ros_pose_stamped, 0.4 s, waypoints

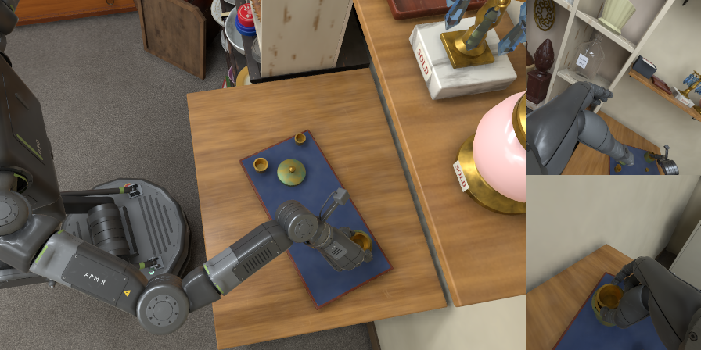R 684 -456 81, 56 15 -82, 25 -97 0, 26, tips 15 19 124, 15 74 125, 6 45 63, -10 42 56, -22 42 51. L 383 155 548, 42 -83 -36, -90 -43 -6, 96, tips 15 12 123, 21 -106 124, 4 -106 125, -13 -107 122, -28 -104 102. Camera 389 -572 1041, 14 35 -93, 93 -36 1
right_pose: {position: {x: 0.6845, y: -0.4559, z: 0.0805}, orientation: {x: -0.945, y: -0.122, z: -0.301, w: 0.038}}
right_gripper: {position: 0.0256}
right_thumb: {thumb_x: 0.0150, thumb_y: 0.0189, thumb_z: 0.1242}
right_index: {index_x: 0.0154, index_y: 0.0743, index_z: 0.1252}
right_middle: {middle_x: 0.0063, middle_y: 0.0446, middle_z: 0.0626}
right_ring: {ring_x: -0.0104, ring_y: 0.0419, ring_z: 0.0562}
right_little: {little_x: -0.0219, little_y: 0.0415, little_z: 0.0506}
left_pose: {position: {x: 0.3829, y: 0.1545, z: 0.5481}, orientation: {x: 0.689, y: -0.454, z: 0.491, w: 0.279}}
left_gripper: {position: 0.0960}
left_thumb: {thumb_x: 0.0150, thumb_y: 0.0120, thumb_z: 0.1231}
left_index: {index_x: 0.0211, index_y: -0.1056, index_z: 0.1242}
left_middle: {middle_x: 0.0040, middle_y: -0.1062, middle_z: 0.1253}
left_ring: {ring_x: -0.0126, ring_y: -0.1069, ring_z: 0.1215}
left_little: {little_x: -0.0282, little_y: -0.1044, little_z: 0.1022}

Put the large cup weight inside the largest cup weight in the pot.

right_pose: {position: {x: 0.6848, y: -0.4550, z: 0.0743}, orientation: {x: -0.945, y: -0.123, z: -0.301, w: 0.038}}
right_gripper: {position: 0.0266}
right_thumb: {thumb_x: 0.0151, thumb_y: 0.0176, thumb_z: 0.1243}
right_index: {index_x: 0.0153, index_y: 0.0757, index_z: 0.1253}
right_middle: {middle_x: 0.0063, middle_y: 0.0447, middle_z: 0.0626}
right_ring: {ring_x: -0.0104, ring_y: 0.0420, ring_z: 0.0562}
right_little: {little_x: -0.0212, little_y: 0.0408, little_z: 0.0510}
left_pose: {position: {x: 0.3830, y: 0.1548, z: 0.5480}, orientation: {x: 0.689, y: -0.454, z: 0.491, w: 0.280}}
